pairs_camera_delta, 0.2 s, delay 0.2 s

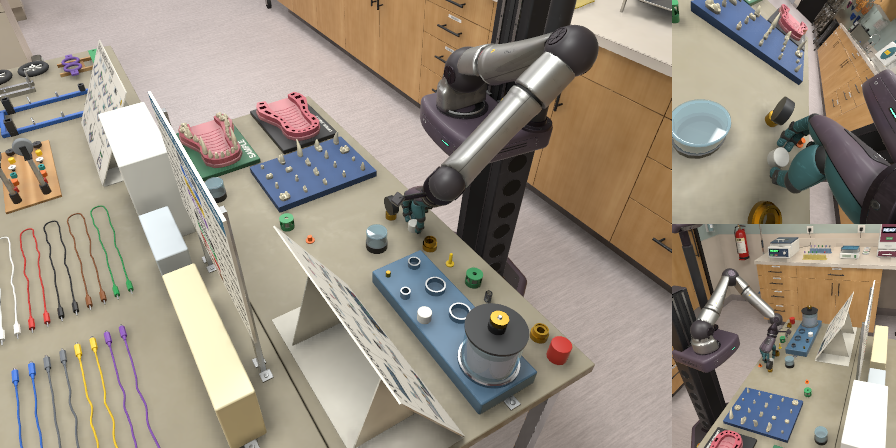R 200 -3 1326, 5 74 67, -29 -63 72, 32, tips 15 23 124, 23 70 125, 6 70 126, -10 40 66, -21 39 60. Base. Camera 923, -5 -74 -67

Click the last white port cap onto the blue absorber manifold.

position x=+0 y=+0 z=+0 grip=-22 thumb thumb_x=+0 thumb_y=+3 thumb_z=+0 index index_x=+0 index_y=-8 index_z=+0 middle middle_x=+0 middle_y=-10 middle_z=+0 ring ring_x=+0 ring_y=+0 ring_z=-1 little little_x=+0 little_y=+0 little_z=-1 | base forward=+0 left=+0 turn_left=+0.0
